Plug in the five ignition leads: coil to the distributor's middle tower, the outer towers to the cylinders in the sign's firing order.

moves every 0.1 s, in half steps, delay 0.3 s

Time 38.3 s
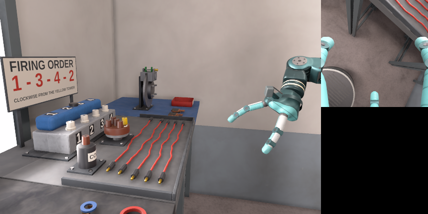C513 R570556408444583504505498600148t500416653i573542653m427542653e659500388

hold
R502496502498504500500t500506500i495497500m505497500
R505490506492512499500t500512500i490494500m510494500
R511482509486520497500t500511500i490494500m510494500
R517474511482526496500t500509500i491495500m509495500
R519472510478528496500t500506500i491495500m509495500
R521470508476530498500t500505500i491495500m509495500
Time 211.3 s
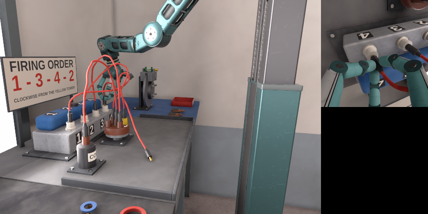C513 R437546506478594475432467435014t500492646i516509650m483510651e496480476

R500502500t500502501m504498500
Rt500504498i495497498m505497497
R500504500t500516491i478487489m519489487
Rt500500501i497498501m501500501
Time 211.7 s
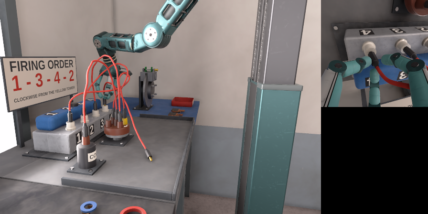C513 R437545505480596479437471428020t500485652i521512652m487508653e495481474

R500502498t500496502i502501502m496502502
R500506498t500512494i484491491m516491490
R500512500t500521487i474485481m525485480
R502518502t500517491i480489487m520488486
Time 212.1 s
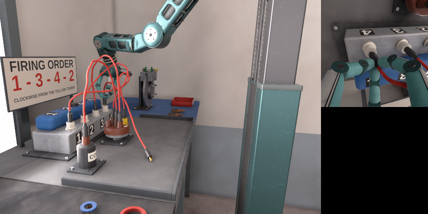C513 R437545505480596479437471428008t500490651i515508651m492505650e495481474

R506524501t500513493i484491490m516491489
R506530501t500510495i487492493m513492492
R504534498t500506497i492495496m508495496
R504536498t500502499i497498499m503498499
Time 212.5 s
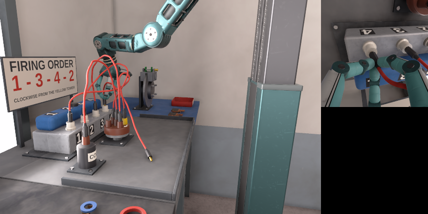C513 R436546506479596479438471427005t500491650i513508650m492504650e495481475

R504534496
R504536496
Rt500502499i497498500m503498500
hold
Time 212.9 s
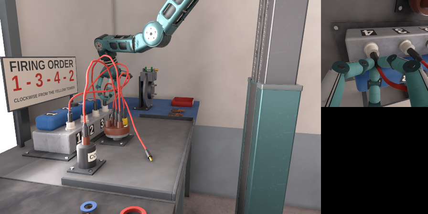C513 R436547506479595479438470427007t500490651i514508649m492505649e495480475

hold
R502518498
R500502500
R498498500
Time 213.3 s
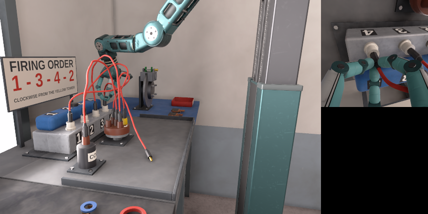C513 R436548506478595479438470427007t500490650i514508649m492504649e495480475

R498498500
Rt500499500i499499500m499501500
R500498500t500492501i503502501m492505502
Rt500487501i506503501m488507502
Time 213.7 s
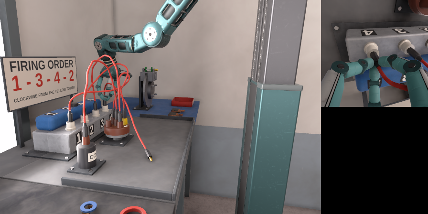C513 R436547506480596479437471428007t500490651i515508651m493504650e495480475

R498500500t500489501i506503501m489507502
Rt500494501i504502501
hold
R504496502498500502500
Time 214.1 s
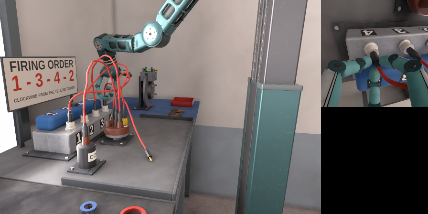C513 R436547506480596479437471428023t500480652i518511652m484509652e495480475

R509488509496500504500
R522474524491500507500
R533464535487502513500t500499500
R550476526489512509500
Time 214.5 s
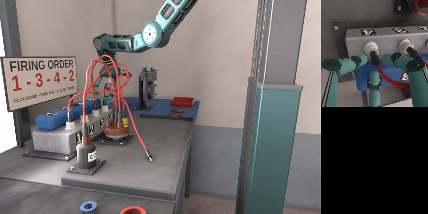C513 R437546506479595478438470428031t500476653i521512652m479512652e496481475

R565498510494522503500
R577520490492534501500
R582534477490544501500
R589542465488552501500
